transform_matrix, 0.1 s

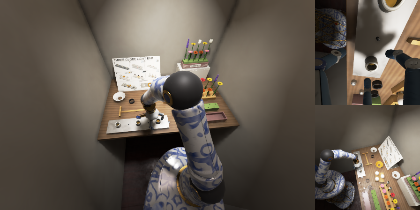R 389 251 73, 7 -12 -99, 100 -6 8, 93, tips 0 -59 146, 45 26 147, -45 26 147. Base. Camera 14 164 754, 61 11 -79, 17 -98 0
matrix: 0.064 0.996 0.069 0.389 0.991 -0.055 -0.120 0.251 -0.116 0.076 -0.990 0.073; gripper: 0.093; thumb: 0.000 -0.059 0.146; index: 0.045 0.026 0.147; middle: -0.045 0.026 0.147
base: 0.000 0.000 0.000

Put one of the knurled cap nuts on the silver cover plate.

matrix: -0.033 0.997 0.064 0.394 0.996 0.038 -0.081 0.200 -0.083 0.061 -0.995 0.073; gripper: 0.074; thumb: 0.000 -0.050 0.146; index: 0.035 0.020 0.147; middle: -0.035 0.020 0.147
